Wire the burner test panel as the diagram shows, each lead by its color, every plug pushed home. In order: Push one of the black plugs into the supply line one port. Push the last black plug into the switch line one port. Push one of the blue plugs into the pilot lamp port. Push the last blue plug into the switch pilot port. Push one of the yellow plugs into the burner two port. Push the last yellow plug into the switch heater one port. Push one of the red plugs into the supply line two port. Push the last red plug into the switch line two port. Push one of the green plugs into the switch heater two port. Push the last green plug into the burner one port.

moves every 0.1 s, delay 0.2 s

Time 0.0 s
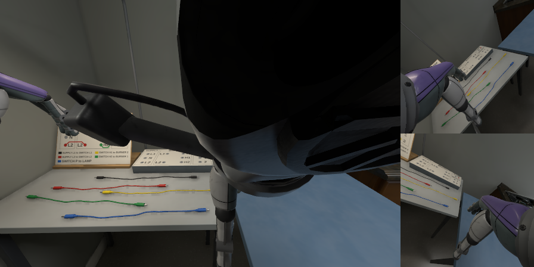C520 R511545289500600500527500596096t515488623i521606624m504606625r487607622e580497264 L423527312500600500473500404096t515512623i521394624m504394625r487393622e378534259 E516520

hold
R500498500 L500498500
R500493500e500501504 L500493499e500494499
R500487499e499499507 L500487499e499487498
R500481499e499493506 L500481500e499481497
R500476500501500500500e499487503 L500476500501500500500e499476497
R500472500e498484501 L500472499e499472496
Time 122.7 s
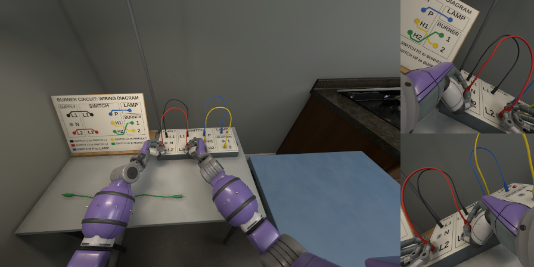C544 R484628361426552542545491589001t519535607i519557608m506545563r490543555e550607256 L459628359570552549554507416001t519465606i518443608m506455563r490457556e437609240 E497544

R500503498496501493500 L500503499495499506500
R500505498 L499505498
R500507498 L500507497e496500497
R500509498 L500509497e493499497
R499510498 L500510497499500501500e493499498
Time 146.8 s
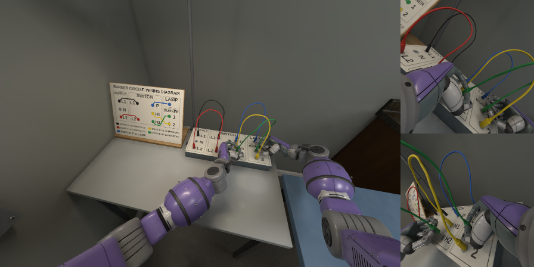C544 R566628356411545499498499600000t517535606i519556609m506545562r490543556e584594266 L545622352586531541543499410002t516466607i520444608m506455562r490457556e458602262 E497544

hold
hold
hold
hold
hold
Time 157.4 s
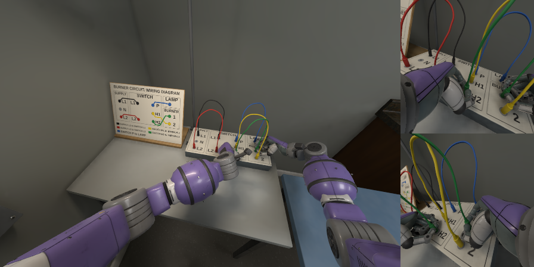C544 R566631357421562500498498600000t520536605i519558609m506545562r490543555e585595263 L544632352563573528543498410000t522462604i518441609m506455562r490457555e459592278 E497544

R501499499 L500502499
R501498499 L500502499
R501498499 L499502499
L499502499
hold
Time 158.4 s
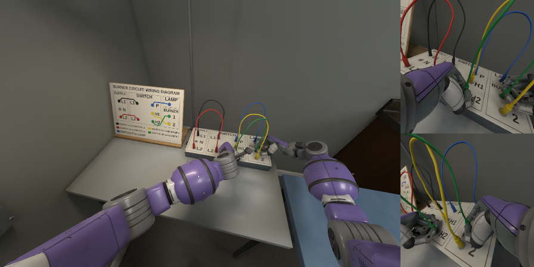C544 R566630356421561499498500600000t518537606i518558610m506545562r490543555e585595262 L543632351563573527543497410000t521462604i518442609m506455562r490457555e459592277 E497544

Lt500494497i502509495
Lt500501500i500500501
Li500499500
Lt500502501i500498500
Lt500502500i500497499
Lt500503500i499496499
Lt498506502i499495499m500501505r500502505
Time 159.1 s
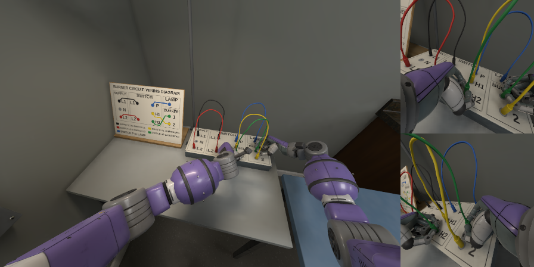C544 R566630356421561499498500600000t518537606i518558610m506545562r490543555e586595262 L543632351563573527543496410003t521465605i518440609m506455562r490457555e459592277 E497544

Lt497506502m500501506
Lt497502501i500499499m500500506r500502510
Lm500500506
Lm500500505r500500507
Lm500501505r500499507
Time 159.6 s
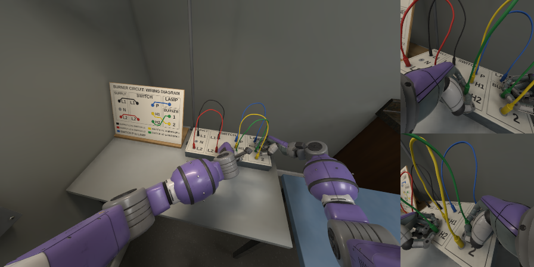C544 R566630356421561499498500600000t518537606i518558610m506545562r490543555e586595262 L543632351562573527543496410011t518471607i517435608m506455568r490460562e459592277 E497544

Lm500500502r500499507
Lm500500501r499498506
Rt503518488 Lm500500501
Lr500499503
Lr500499502
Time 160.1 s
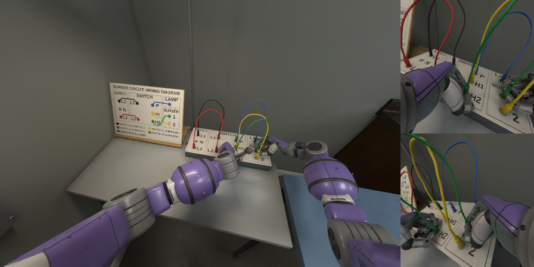C544 R566630356421561499498500600000t518537606i518558610m506545562r490543555e586595262 L543632351562574527544497410009t518470606i518435608m506456574r489460571e459592277 E497544

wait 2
Lr501499499
L500502501501500498500
L500502501502500497500r501500498
L499501500502500496500r500499498
L499501500502500496500r500499498
L500500500502500496500r500499498
L500500500502500496500r500499498
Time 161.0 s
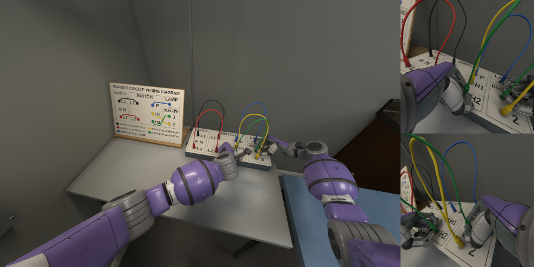C544 R566630356421561499498500600000t518537606i518558610m506545562r490543555e586595262 L543631351564571529544498410009t518470606i518435608m506456574r490459568e458593276 E497544

L500500500502501496500r500499498
L500499500502500496500r500500498
L501499501502500496500
L501499501503500496500
L500499500503500497500
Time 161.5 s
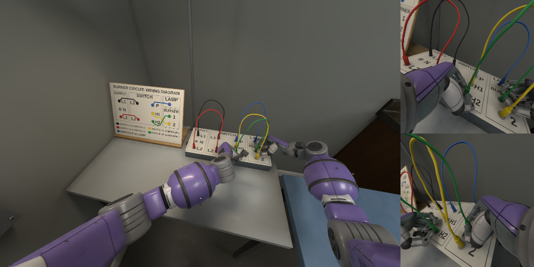C544 R566630356421561499498500600000t518537606i518558610m506545562r490543555e586595262 L543630352568566532543498410009t518470606i518435608m506456574r490458565e457595275 E497544

L500498500502500497500r500501500
Lr500501501
Rt504518488i504481487
hold
hold
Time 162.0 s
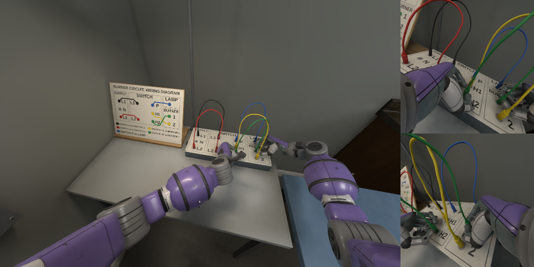C544 R566630356421561499498500600000t518537606i518558610m506545562r490543555e586595262 L543630352571561534543499410009t518470606i518435608m506456574r490460565e456595273 E497544

hold
hold
Lt500495500i501505500
hold
Li501505500
Lt499502500i500505500
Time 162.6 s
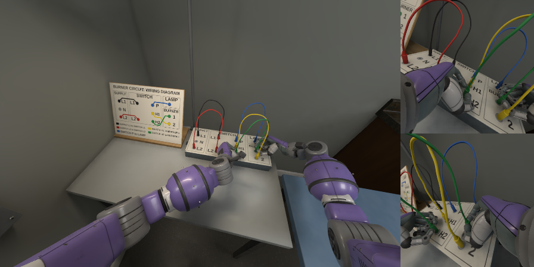C544 R566630356421561499498500600000t518537606i518558610m506545562r490543555e586595262 L543630352572561534543499410005t518468607i518439608m506456574r490460566e456595273 E497544

Li500505500
Lt500503500i500505500
Li501505500
Lt501496498i501503498
Lt501488495i502508494m500500497r500500498
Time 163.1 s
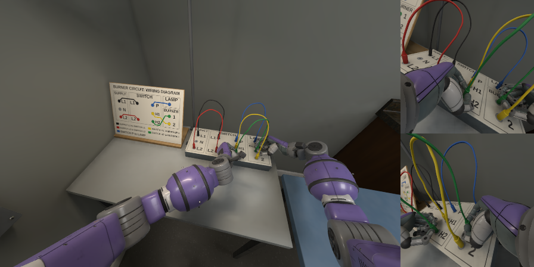C544 R566630356421561499498500600000t518537606i518558610m506545562r490543555e586595262 L543630352571561534543499410004t517470607i519444608m506456574r490460566e456595273 E497544

Lt502482491i503513490r500500497
Lt502483491i503516489m500500497
Lt502482490i504518488m500500497r500500497
Li504518488m500500497r500500497
Lm500500497
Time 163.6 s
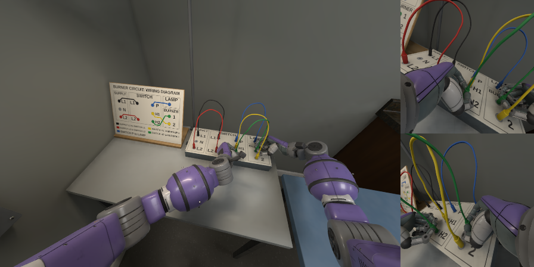C544 R566630356421561499498500600000t518537606i518558610m506545562r490543555e586595262 L543630352571561534543500410001t518466606i519445608m507456571r490460563e456595273 E497544

Li504518487m500500497r500500497
hold
L500501499m500500497r500499497
L501502499
L501504498m500500497r500499498e500499501
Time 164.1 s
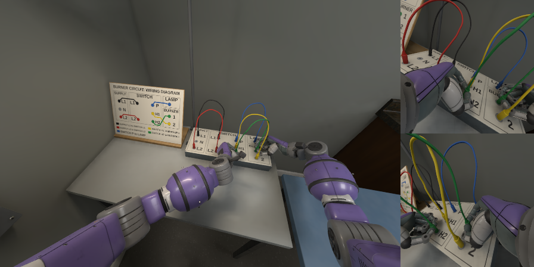C544 R566630356421561499498500600000t518537606i518558610m506545562r490543555e586595262 L543630352571561534543500410001t518466606i519445608m507456566r490459558e456596273 E497544

L501507498
L500508498
L500509497t501484491m500499499r500499499
L500509497
L500511496499500501500
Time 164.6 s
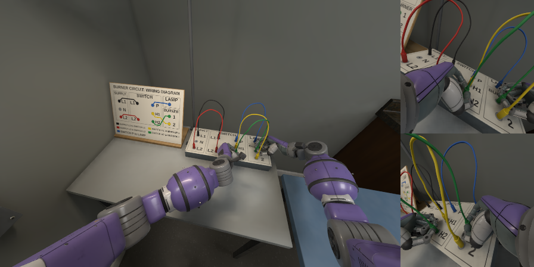C544 R566630356421561499498500600000t518537606i518558610m506545562r490543555e586595262 L544631352572561534543500410000t518465605i519445608m507456563r490458556e457595274 E497544

L500512496498500502500
L500514496497500503500
L500515497497499503500
L500515497497499502500
hold
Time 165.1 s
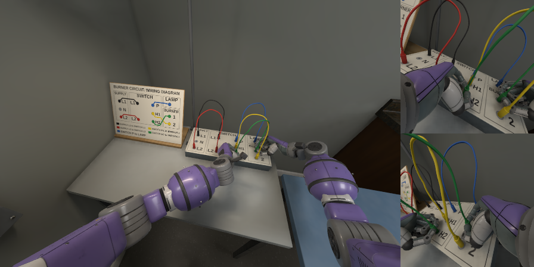C544 R566630356421562499498500600000t518537606i518558610m506545562r490543555e586595262 L544631352569564533543501410000t519465605i519445608m507455563r490458556e458595275 E497544

hold
L499509498
L499505499
L499502499499499500500
L500500499
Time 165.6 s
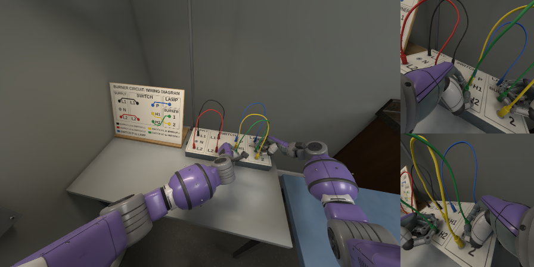C544 R566630356421561499498500600000t519537606i519558610m506545562r490543555e586595262 L544631352569565532543500410000t519465604i519445608m507455563r490457556e458594275 E497544

hold
Rt505518488
hold
Lt502484491i504518488r500499500
R501499499t503514492i503485491 Lt502488494i503514492
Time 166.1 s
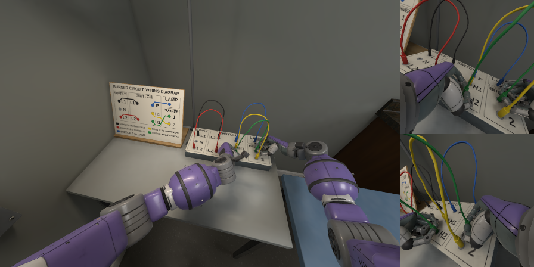C544 R566630356421561499498500600000t519537606i519558610m506545562r490543555e586595262 L544631352568565533543500410000t518465605i519445608m507455563r490457556e458595274 E497544

R501502499t501505497i501495497 L499504499t501496498i501505497r499500500
R501506499t499499500i501500500 L499508499t500501500i501500500r500501500
Rt499498500i500501500 Lt500502500i500499500
R501503499t499497500i500502500 L500506500t499503501i500499500
R500501499t500497501i500502500 L500504500t500503501i500499499
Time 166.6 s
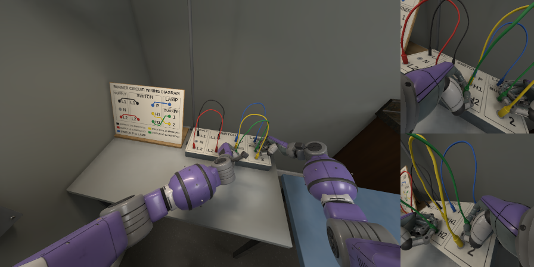C544 R566631357421562499498499600001t520536606i519559610m506545562r490543555e585595263 L544631352569565533543500410002t519466605i519443609m507455563r490458556e458595275 E497544

R500500499t500494501i500507499m500500502r500499502 L500502500t499506501i499493499m500500502r501500502
R500499500t499496501i499506498m500499506 Li499492499m500501505r501501505
Rt499497500i499503498m500499509r500498508 Lt500502501m500502507r500502509
Rm500499507 Lt500499500i499498500m500501508r500501510
Rt499500500m500500506r500499507 L499502501t500498500r500500509
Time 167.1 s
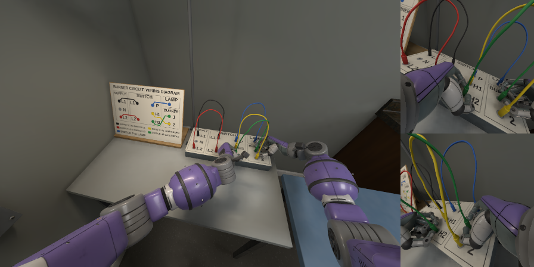C544 R566630356421562499498500600010t519530607i518566608m506544566r490542557e585595262 L544631352568566533543500410011t517472606i518436608m507456566r490459558e458595275 E497544

Rt499500500i500499500r500499508 Li500501500m500500504r500500507
Rr500500508 Lr500498506
R500501500
Rr500501504 Lr500498504
R500502501
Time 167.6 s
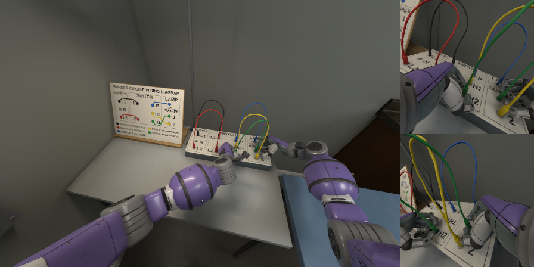C544 R566630356421562499498500600009t518530607i518565608m506544574r490540571e585595262 L544631352568566533543500410009t518470606i518435608m507457574r490460569e458595275 E497544

Rr501499501 Lr500499502
Rr501500500 Lr500498500
Rr501500499
Rr500500498 Lr500498499
R504498500t500496500i500503500r500500497 L496500500t500504500i500497500r500499500
R512490500 L492494498r500499500e487499502
R519481500r500501496 L488486496
R522476500 L487480493r500501498
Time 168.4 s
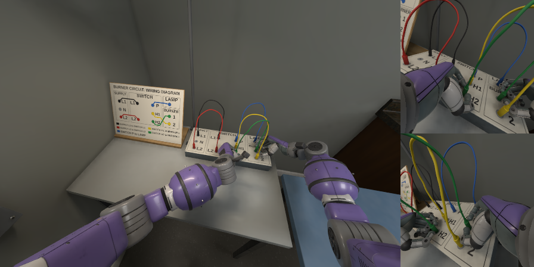C544 R568629356421562499498500600012t517528607i518566608m506544574r490540570e587594262 L543630351568566533544500410011t517472606i518434608m507457574r490458569e456595275 E497544

R521475494 L486481489r500502497
R518476483 L485482484
R512481468 L483482479
R503486455 L483482474e476502492
R499489448 L483484470e476502491
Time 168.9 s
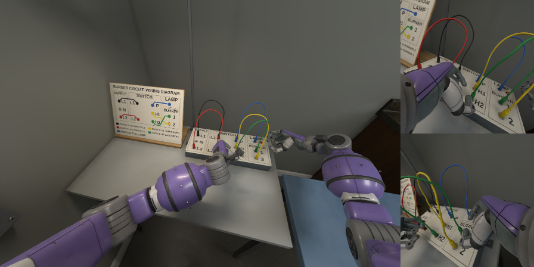C544 R577618353421562499499500600015t518526607i518568608m506544574r490541566e593591259 L536621346568565533544500410014t518474606i518432608m507457574r490460566e447595273 E497544

R497490447 L484485468e478504489
R498491447 L485486469e481504488
R497491448 L486487471e483503488
R498492455 L488489475e486502489
R498494465 L490493480e489502491
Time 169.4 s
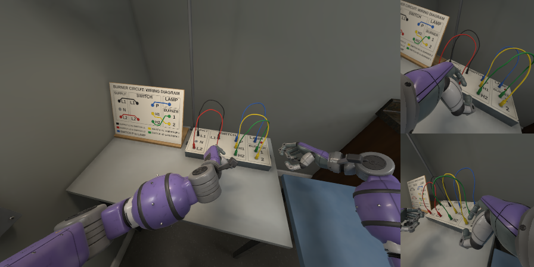C544 R578610323422562500499500600015t518526607i518568608m506544574r490541566e597595227 L526612329568565533544500410014t518474606i518432608m507457574r490460566e433597267 E497544

R499496478 L494495488
R499499490
L500500500
hold
L500500500
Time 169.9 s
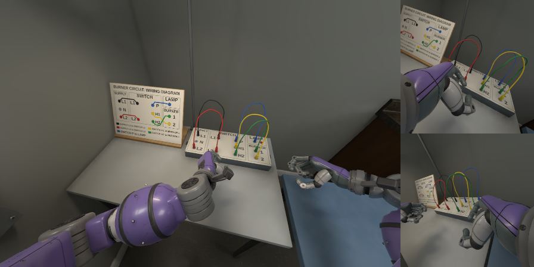C544 R577608310421562499499500600015t518526607i518568608m506544574r490541566e595594217 L522609322568565533544500410014t518474606i518432608m507457574r490460566e430598264 E497544

hold
hold
hold
hold
hold
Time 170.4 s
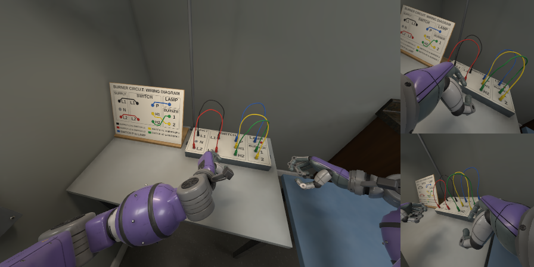C544 R577608310421561499498500600015t518526607i518568608m506544574r490541566e595594217 L522608322568565533543500410014t518474606i518432608m507457574r490460566e430598264 E497544

hold
hold
hold
hold
hold
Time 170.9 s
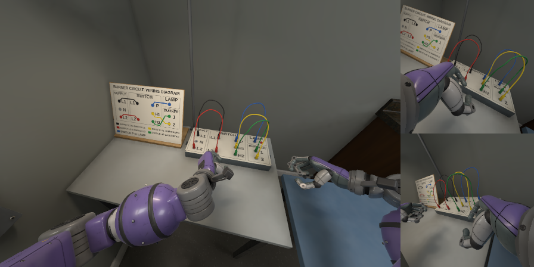C544 R577608310421561499498500600015t518526607i518568608m506544574r490541566e595594217 L522609322568565533543500410014t518474606i518432608m507457574r490460566e430598264 E497544

done
